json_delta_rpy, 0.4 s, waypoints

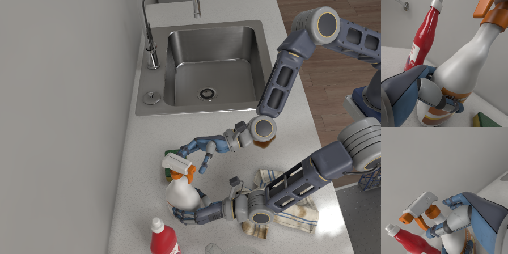R 943 21 1263, 77 62 -14, 61 -78 -11, 70, tips 13 0 106, 18 81 107, 3 86 105, -10 86 102. L 976 41 1114, 54 -81 -20, -83 -55 -1, 71, tips 13 2 104, 18 -81 105, 3 -82 105, -10 -82 102. Camera 1015 553 2028, -10 -65 -75, -96 25 -9

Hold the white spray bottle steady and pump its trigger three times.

{"right": {"position": {"x": 23.0, "y": 18.6, "z": -4.9}, "rotation": {"roll": 0.0, "pitch": 0.0, "yaw": 0.2}, "grip": 0.98, "thumb": {"thumb_x": 0.0, "thumb_y": -7.0, "thumb_z": -1.0}, "index": {"index_x": 0.0, "index_y": 5.0, "index_z": -1.0}, "middle": {"middle_x": 0.0, "middle_y": -0.4, "middle_z": -0.2}, "ring": {"ring_x": -0.1, "ring_y": 0.1, "ring_z": 0.0}}, "left": {"position": {"x": -0.4, "y": -0.4, "z": 0.0}, "grip": 0.67, "thumb": {"thumb_x": 0.1, "thumb_y": -11.5, "thumb_z": 0.9}, "index": {"index_x": 0.0, "index_y": 5.4, "index_z": 1.2}, "middle": {"middle_x": 0.0, "middle_y": 4.0, "middle_z": 0.0}, "ring": {"ring_x": 0.0, "ring_y": 3.0, "ring_z": -0.1}}}
